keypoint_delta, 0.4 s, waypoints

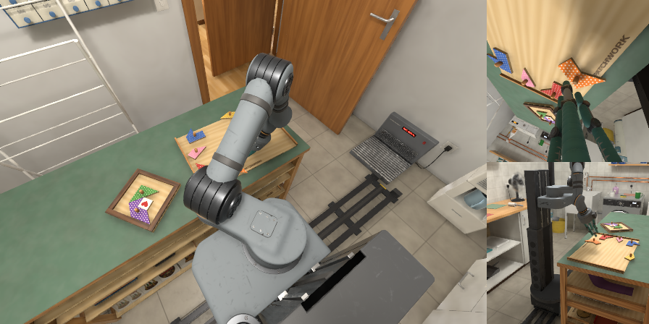R -41 764 512, -52 85 -2, 85 52 6, 29. Base. Camera 840, 0 84 54, 100 0 0

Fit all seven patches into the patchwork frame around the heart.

R503531503498499495498500495 B500500500
